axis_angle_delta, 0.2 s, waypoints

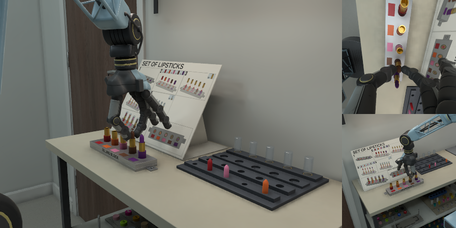R 536 219 85, 7 -1 -100, 100 -4 7, 10, tips 0 -18 176, 30 106 171, 0 15 179, -30 106 171. Camera -8 -517 327, 67 71 -21, 73 -69 0

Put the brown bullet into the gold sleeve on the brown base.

position: 0.0 0.0 -0.1; gripper: 1.2; thumb: 0.0 -0.1 0.0; index: 0.0 0.0 0.0; middle: 0.0 0.1 0.0; ring: 0.0 0.0 0.0
